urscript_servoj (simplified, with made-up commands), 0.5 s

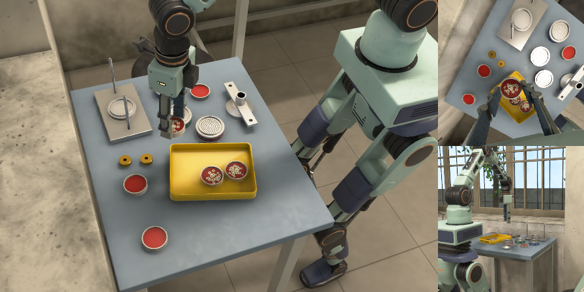R joints -1 36 2 93 -2 50 44, 566 21 156, 1 -1 -100, -64 -77 0, 53. Torso joints 404. Base. Camera 733 699 929, -24 -58 -78, -95 32 5
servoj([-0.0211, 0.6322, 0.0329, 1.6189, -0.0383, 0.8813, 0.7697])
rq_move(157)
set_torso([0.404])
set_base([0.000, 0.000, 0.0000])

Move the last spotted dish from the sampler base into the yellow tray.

servoj([-0.0873, 0.7678, 0.0583, 1.7042, -0.0670, 0.6669, 0.7394])
rq_move(160)
